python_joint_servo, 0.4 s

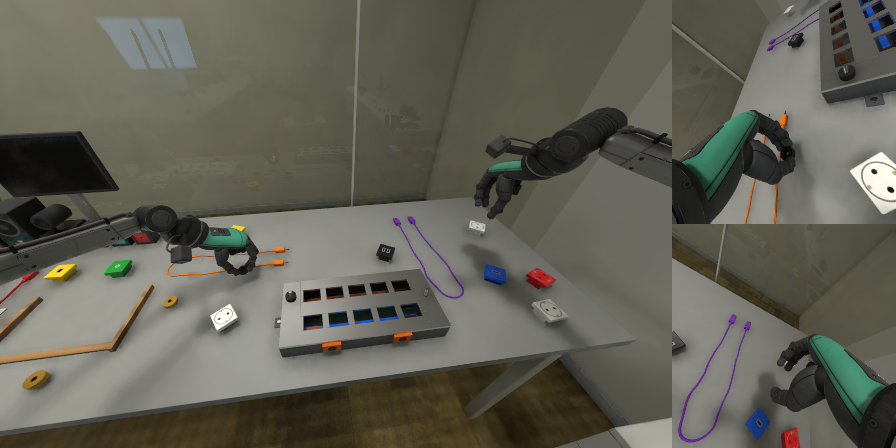R joints 95 59 -77 91 68 -67 34, 628 -297 989, 1 1 -100, 100 0 1, 33, tips 15 23 125, 24 71 125, 7 71 125, -10 40 66, -21 39 60. L joints 76 74 -78 101 99 -47 -29, 519 289 848, 0 0 -100, -67 74 0, 15, tips 16 -32 123, 23 -61 125, 6 -63 125, -10 -40 59, -21 -40 54. Torso joints 219. Base. Head 5 29. Camera 159 9 1281, 79 8 -61, 9 -100 -1
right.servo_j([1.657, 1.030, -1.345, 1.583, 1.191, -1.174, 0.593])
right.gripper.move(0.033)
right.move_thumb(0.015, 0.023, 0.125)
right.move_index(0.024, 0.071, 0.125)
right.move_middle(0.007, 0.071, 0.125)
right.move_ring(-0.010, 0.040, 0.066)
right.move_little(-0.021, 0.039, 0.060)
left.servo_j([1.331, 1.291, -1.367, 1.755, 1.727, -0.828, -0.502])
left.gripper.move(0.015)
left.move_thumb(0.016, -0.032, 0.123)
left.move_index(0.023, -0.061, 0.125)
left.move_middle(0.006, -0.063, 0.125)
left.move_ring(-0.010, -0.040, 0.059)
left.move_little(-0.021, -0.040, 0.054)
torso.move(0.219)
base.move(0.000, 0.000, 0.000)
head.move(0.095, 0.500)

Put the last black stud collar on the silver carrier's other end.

left.servo_j([1.361, 1.284, -1.352, 1.803, 1.689, -0.863, -0.420])
left.gripper.move(0.001)
left.move_thumb(0.016, -0.036, 0.122)
left.move_index(0.023, -0.059, 0.124)
left.move_middle(0.006, -0.059, 0.123)
left.move_ring(-0.011, -0.042, 0.056)
left.move_little(-0.021, -0.041, 0.052)
